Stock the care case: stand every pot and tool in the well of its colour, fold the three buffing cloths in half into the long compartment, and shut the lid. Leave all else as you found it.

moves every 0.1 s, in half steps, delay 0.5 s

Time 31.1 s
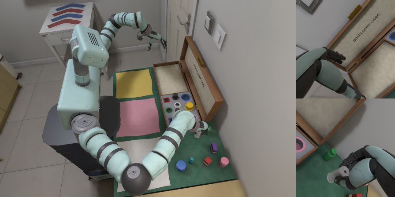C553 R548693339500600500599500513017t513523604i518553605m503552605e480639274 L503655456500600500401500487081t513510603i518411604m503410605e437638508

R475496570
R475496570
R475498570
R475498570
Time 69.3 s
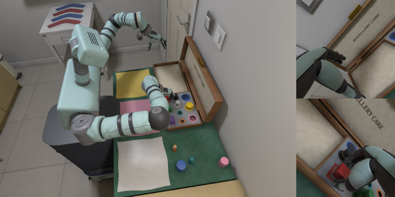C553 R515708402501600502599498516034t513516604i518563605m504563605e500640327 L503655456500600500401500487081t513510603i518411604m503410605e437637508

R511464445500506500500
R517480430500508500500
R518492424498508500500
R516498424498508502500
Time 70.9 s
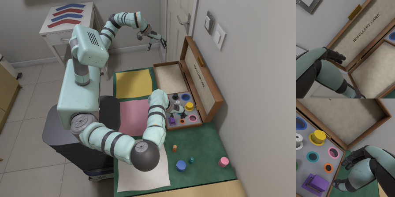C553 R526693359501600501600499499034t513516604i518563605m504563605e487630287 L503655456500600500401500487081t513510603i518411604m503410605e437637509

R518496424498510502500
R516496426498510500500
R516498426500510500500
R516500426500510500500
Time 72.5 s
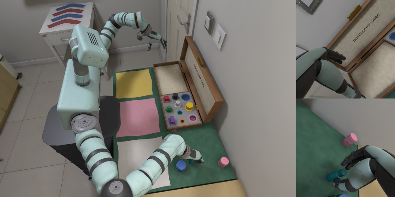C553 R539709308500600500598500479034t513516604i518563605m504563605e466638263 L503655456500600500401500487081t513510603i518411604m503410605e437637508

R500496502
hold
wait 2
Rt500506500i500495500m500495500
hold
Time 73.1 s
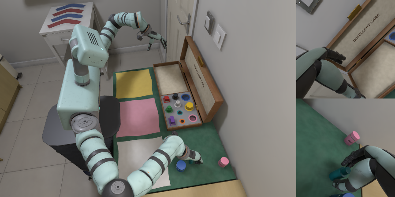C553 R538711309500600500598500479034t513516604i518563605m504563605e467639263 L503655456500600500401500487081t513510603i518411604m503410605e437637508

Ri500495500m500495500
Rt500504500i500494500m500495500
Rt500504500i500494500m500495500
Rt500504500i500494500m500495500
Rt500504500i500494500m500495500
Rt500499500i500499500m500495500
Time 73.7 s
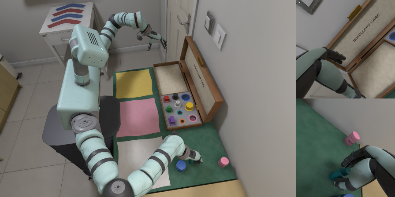C553 R539711309500600500598500479027t513520604i518559605m504559605e467639263 L503655456500600500401500487081t513510603i518411604m503410605e437637508

Rt500503499i500497499m500499500
Rt501509498i500494498m500499499
Rt501514496i499492497m500498498
Rt501511497i499493498
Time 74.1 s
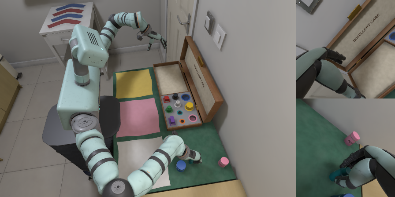C553 R539711309500600500598500479017t513524605i518553606m504554605e467639263 L503655456500600500401500487081t513510603i518411604m503410605e437637508

Rt501511497i499492498m500497499
hold
hold
Rt501511497m500496499
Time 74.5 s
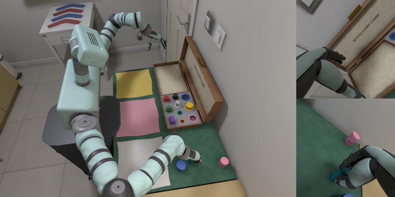C553 R539710309500600500598500479016t513523605i518552606m504552606e467639263 L503655456500600500401500487081t513510603i518411604m503410605e437637508

Ri500491497
R498488502t501512497
R498474502
R498456502
R497442504t501513496m501496498
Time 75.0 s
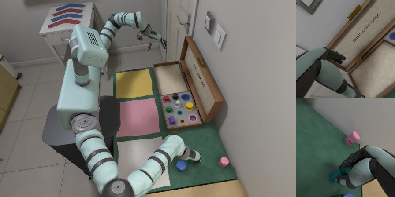C553 R539710309500600500598500479014t513525604i517551606m503552605e467639263 L503655456500600500401500487081t513510603i518411604m503410605e437637508

R496442520500498500500
R493458543500494500500
R493474564500490500500t501514496i499491497m500496498
R493488572500490498500
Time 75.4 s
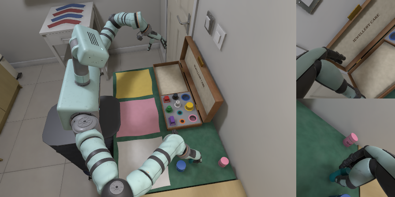C553 R539707309500600500598500479014t513525605i518551606m503552605e466638263 L503655456500600500401500487081t513510603i518411604m503410605e437637508

R493496572500490498500t502514496i499490496e540494533
R493496572502490500500
R493496574502490500500
R491498574500488498500
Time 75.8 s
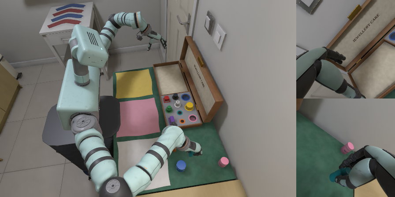C553 R538697316500600500598500482014t512525604i518551606m504552605e466635264 L503655456500600500401500487081t513510603i518411604m503410605e437637508

R491496572500488498500
R491496572502490498500
R493498574502490498500
R493498574500488500500
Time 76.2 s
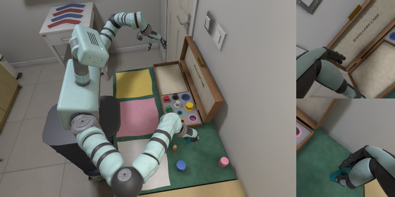C553 R537696332501600501599499489014t512525604i518551605m503552605e474634270 L503655456500600500401500487081t513510603i518411604m503410605e437637508

R491496572500488500500
R491496572502490498500
R493496572502490498500
R491498572502488498500
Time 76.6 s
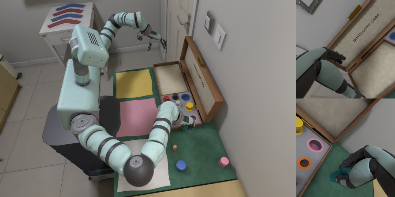C553 R535696348502600501600498498014t512525604i518551605m503552605e482634279 L503655456500600500401500487081t513510603i518411604m503410605e437637508

R493504564502490498500
R494516548500492498500
R496524530
R498526512
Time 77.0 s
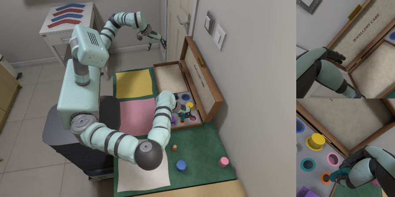C553 R534696365502600501600498506014t512525604i518551605m503552605e490634290 L503655456500600500401500487081t513510603i518411604m503410605e437637508

R498518500
hold
hold
hold
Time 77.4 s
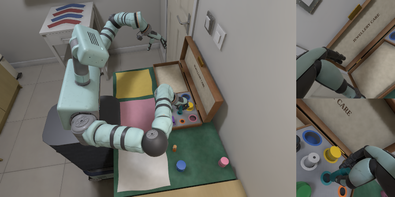C553 R533699378503600502599497513014t512525604i518551605m503552605e495636301 L503655456500600500401500487081t513510603i518411604m503410605e437637508

hold
hold
R498498498
hold
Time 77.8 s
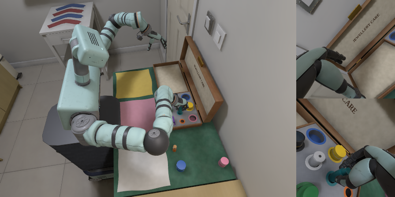C553 R533703378503600502599497513014t512525604i518551605m503552605e496638303 L503655456500600500401500487081t513510603i518411604m503410605e437637508

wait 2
R498498498502500502500
R498498498501500504500
hold
R496498499
R496500499
R498504498
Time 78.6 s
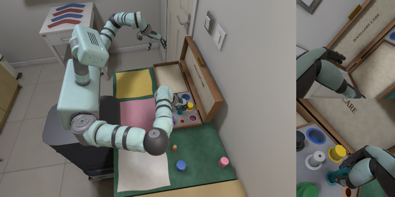C553 R533703378503600502599497513014t512525604i518551605m503552605e496638303 L503655456500600500401500487081t513510603i518411604m503410605e437637508

R498506498
R498508498
R498508500
R498508500
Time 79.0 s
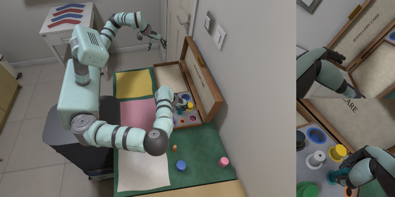C553 R532703378501600502599499513014t512525604i518551605m503552605e496639303 L503655456500600500401500487081t513510603i518411604m503410605e437637508

R498508498
R498508498
R498508498
R498508498
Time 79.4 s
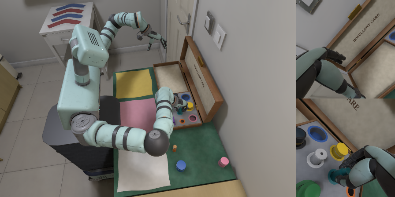C553 R532706378501600502599499513014t512525604i518551605m503552605e496640303 L503655456500600500401500487081t513510603i518411604m503410605e437637508

hold
Rt503515496i499491497
hold
hold
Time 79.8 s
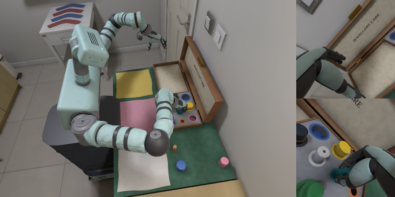C553 R532708378501600502599499513014t512525604i518551605m503552605e497641303 L503655456500600500401500487081t513510603i518411604m503410605e437637508

Rt501507498i500495498m500498499
Rt499500500i500499500m500499500
Rt499499500i500501500m500501500
Rt499498500i500501500m500502500
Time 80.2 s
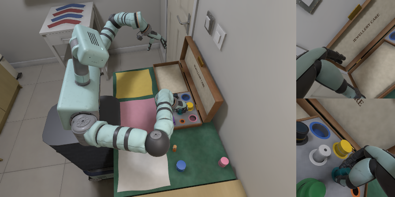C553 R532709378501600502599499513014t513525605i518551605m503552605e497642303 L503655456500600500401500487081t513510603i518411604m503410605e437637508

Rt500498500i500502500m500503500
Rt500497500i500503500m500503500
Rt500493500i500509500m500508500
Rt500488500i500514500m500513500
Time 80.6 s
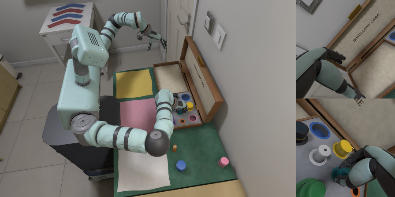C553 R532709378501600502599499513016t513524605i518552606m503552605e497642303 L503655456500600500401500487081t513510603i518411604m503410605e437637508

Ri500513500m500512500
Rm500508500
hold
hold
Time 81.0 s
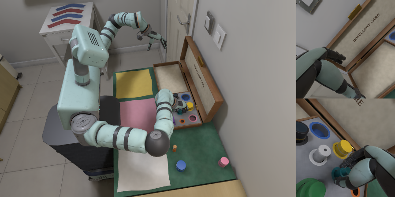C553 R533709378501600502599499513022t513521605i518555606m503555605e497642303 L503655456500600500401500487081t513510603i518411604m503410605e437637508

hold
hold
hold
R498496500
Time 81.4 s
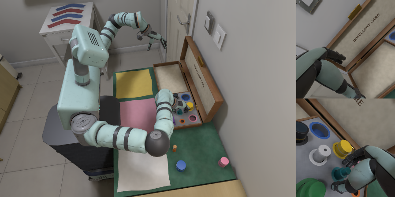C553 R532709378501600502599499513046t513510605i518569606m503569605e497642303 L503655456500600500401500487081t513510603i518411604m503410605e437637508

R498494500
R498492500
R498484498
R498470498
R499454496
R499440494
R502444480500506500500
R508464461500516502500
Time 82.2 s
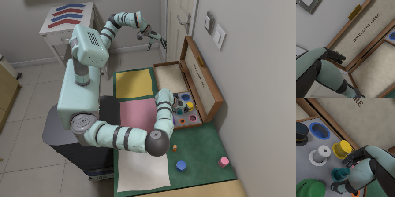C553 R532708378501600502599499513047t513510605i518569606m503569605e497642303 L503655456500600500401500487081t513510603i518411604m503410605e437637508

R514482444498524502500
R518492432498528500500
R519494428500530500500
R518494426500530500500
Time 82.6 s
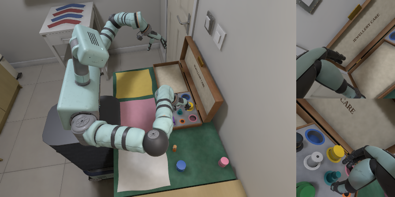C553 R533699378501600503599499513047t513510605i518569606m503569605e495636302 L503655456500600500401500487081t513510603i518411604m503410605e437637508

R519494426498530500500
R519494426498530502500
R521494427498530502500
R525496430498530500500
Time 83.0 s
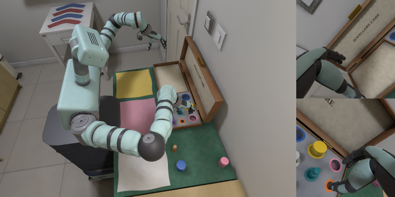C553 R536695366501600502600499496047t513510605i518569606m503569605e492633296 L503655456500600500401500487081t513510603i518411604m503410605e437637508

R528496432498530500500
R532496435498528500500
R537498438498524500500
R545498442498522500500
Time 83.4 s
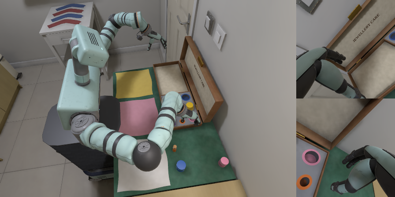C553 R541694350500600501596500474047t513510605i518569606m503569605e488632288 L503655456500600500401500487081t513510603i518411604m503410605e437637508

R549498443500522500500
R550500445500522500500
R552500448498522498500
R553500450498522498500
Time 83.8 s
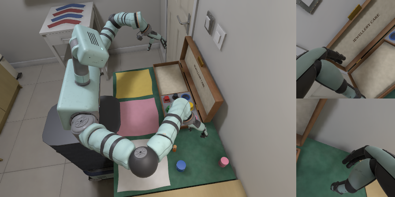C553 R549694333500600500587500451047t513510605i518569606m503569605e486633284 L503655456500600500401500487081t513510603i518411604m503410605e437637508

R553500450500522498500
R554500448500522498500
R546510455498520498500
R536530465498516498500
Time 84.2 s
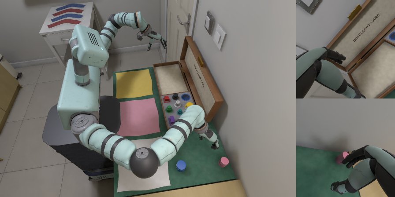C553 R559694323499600501579501438047t513510605i518569606m503569605e487634285 L503655456500600500401500487081t513510603i518411604m503410605e437637508

R523544478498510498500
R510550492
R500546498
R496534499
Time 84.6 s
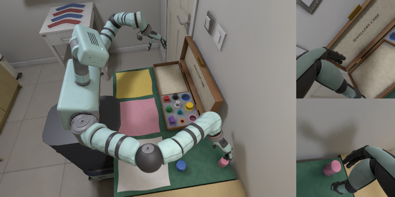C553 R571695311499600501567501426047t513510605i518569606m503569605e491638290 L503655456500600500401500487081t513510603i518411604m503410605e437637508

R496520501
R498506502
hold
hold
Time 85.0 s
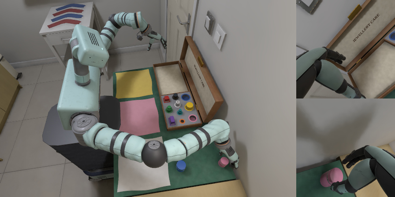C553 R577704306500600500560500420047t513510605i518569606m503569605e494644295 L503655456500600500401500487081t513510603i518411604m503410605e437637508

hold
hold
hold
hold
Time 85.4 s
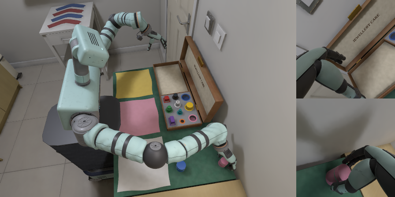C553 R577710306500600500561500420047t513510605i518569606m503569605e495647295 L503655456500600500401500487081t513510603i518411604m503410605e437637509

hold
R496496499t500505500i500496500m500495500
hold
Rt500505500i500495500m500495500
Rt500505500i500494500m500495500
Rt500505500i500494500m500495500
Rt500505500i500493500m500495500
Rt500501500i500498500m500499500
Rt500506499i500495499m500499500
Rt501512497i499493498m500497499
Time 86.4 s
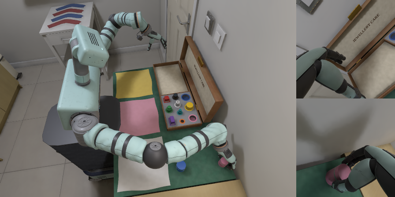C553 R577709306500600500561500421038t513514605i518565606m503564605e495647295 L503655456500600500401500487081t513510603i518411604m503410605e437637508

Rt501515496i499491497m500496498
Rt501512497i499492498
Rt500509498i500493498m500497499
hold
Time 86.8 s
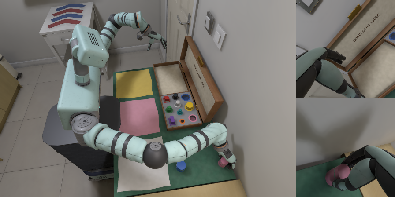C553 R577709306500600500561500420032t513516605i518561606m503561606e495647295 L503655456500600500401500487081t513510603i518411604m503410605e437637508

hold
R496480501
R496460501
R491442504
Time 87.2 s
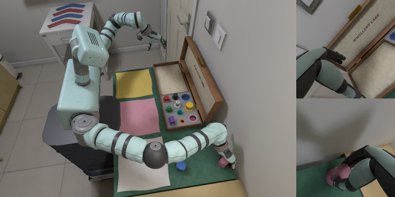C553 R577710306500600500561500421030t513518604i518560605m503560605e495647295 L503655456500600500401500487081t513510603i518411604m503410605e437637508

R484438509500498500500
R474454519500486500500
R461474531500476502500t501512498i499493499
R449488538500470502500t501510498i499494499
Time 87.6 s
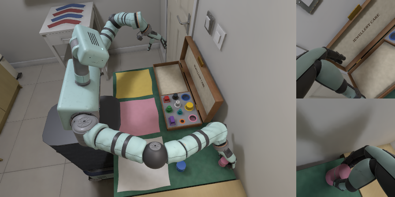C553 R577707306500600500561500420030t512517604i518560605m503560605e494646294 L503655456500600500401500487081t513510603i518411604m503410605e437637509

R444496543502468500500t501512498i499493499
R443496547502468500500t501513497i500491498m501496499
R445496550500468502500
R450498553500468502500
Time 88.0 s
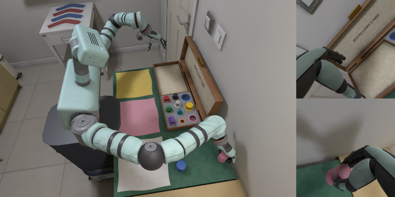C553 R573697309501600500566499425030t512517604i518560605m503560605e492639291 L503655456500600500401500487081t513510603i518411604m503410605e437637509

R456498556502468500500
R463498558502468500500
R469498559502468502500
R474498564500468502500
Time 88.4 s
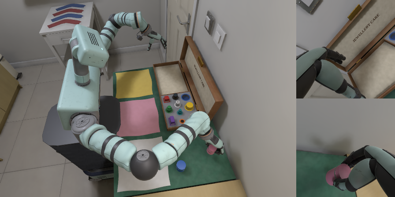C553 R561696319501600500582499443030t513518604i518560605m503561605e486636284 L503655456500600500401500487081t513510603i518411604m503410605e437637509

R476496565500468500500
R478496565502468500500
R481498561502468500500
R486498558500470500500
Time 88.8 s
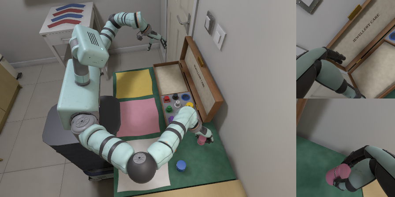C553 R552696331501600500593499464030t513518604i518560605m504561605e484634281 L503655456500600500401500487081t513510603i518411604m503410605e437637508

R490496557500472500500
R501496564502478500500
R510498570502484498500
R514506562503488496500
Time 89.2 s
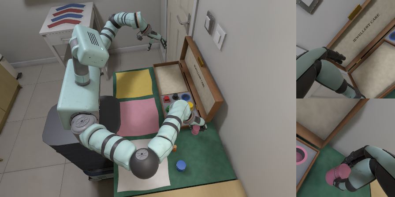C553 R547696346500600500599500488030t513518604i518560605m504561605e486634284 L503655456500600500401500487081t513510603i518411604m503410605e437637508

R514516548501490496500
R509522526
R501522506
R498512498
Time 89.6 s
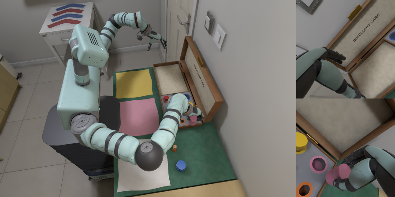C553 R547696360500600500600500507030t513518604i518560605m504561605e490635290 L503655456500600500401500487081t513510603i518411604m503410605e437637508

Rt502513497
hold
hold
Rt501511498i499492498m500496499
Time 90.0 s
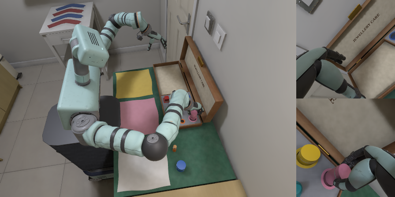C553 R550701369502600500599498513030t513518604i518560605m504561605e495638298 L503655456500600500401500487081t513510603i518411604m503410605e437637508

R500498498t501509499i499493499m500497499
hold
R498498498
R498500500
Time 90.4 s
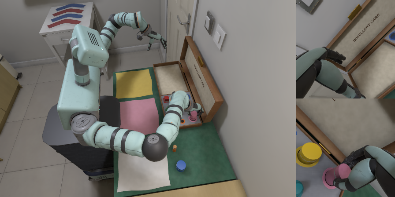C553 R550702368502600500599498513030t513518604i518560605m504561605e495640298 L503655456500600500401500487081t513510603i518411604m503410605e437637508

R498502500
R498506498498500502500
R498508498
R498508500500500500500
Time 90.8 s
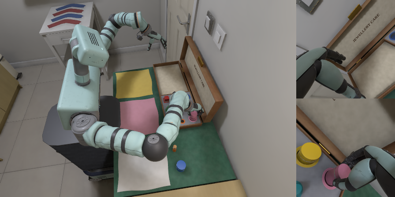C553 R550702368502600500599498513030t513517605i518560606m504560605e495640299 L503655456500600500401500487081t513510603i518411604m503410605e437637508

R496508499
R496508499
R498508498
R498508498
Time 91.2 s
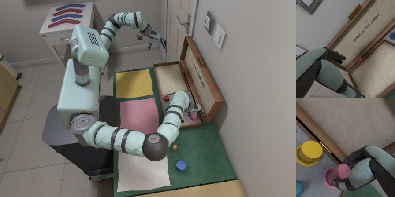C553 R550704368501600499599499513030t513517605i518560606m503560605e495640299 L503655456500600500401500487081t513510603i518411604m503410605e437637508

R498508500
hold
hold
Rt500507499i500495499
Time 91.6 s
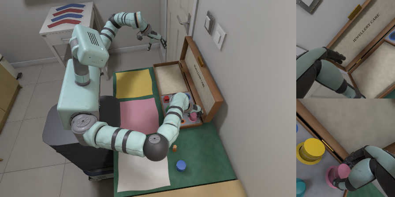C553 R550707368502600500599498513030t513517605i518560606m503560605e496642299 L503655456500600500401500487081t513510603i518411604m503410605e437637508

Rt500502500i500498500m500499500
Rt500499500i500501500m500501500
Rt500499500m500502500
Rt500498500i500502500m500502500
